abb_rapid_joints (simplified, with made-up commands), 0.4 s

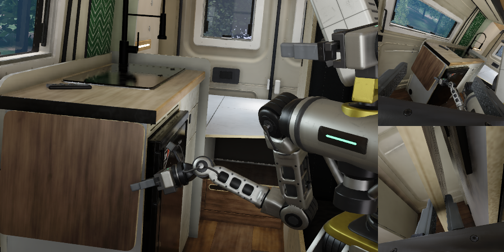R joints -26 0 68 119 -131 42 -15, 213 -613 703, 70 -62 -37, -70 -70 -15, 16. L joints 71 33 -7 110 -61 77 5, 341 100 1180, 0 -100 -7, -98 -2 19, 110. Torso joints 230. Camera 962 624 1212, -59 -78 -22, -81 59 7
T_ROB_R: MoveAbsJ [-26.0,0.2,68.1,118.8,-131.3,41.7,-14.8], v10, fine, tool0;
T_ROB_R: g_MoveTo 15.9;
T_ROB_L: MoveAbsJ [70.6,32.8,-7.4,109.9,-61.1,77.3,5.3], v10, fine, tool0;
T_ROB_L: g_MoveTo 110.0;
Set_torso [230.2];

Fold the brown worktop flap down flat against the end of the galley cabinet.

T_ROB_R: MoveAbsJ [-28.3,1.7,68.6,116.9,-131.5,39.9,-18.4], v60, fine, tool0;
T_ROB_R: g_MoveTo 0.0;
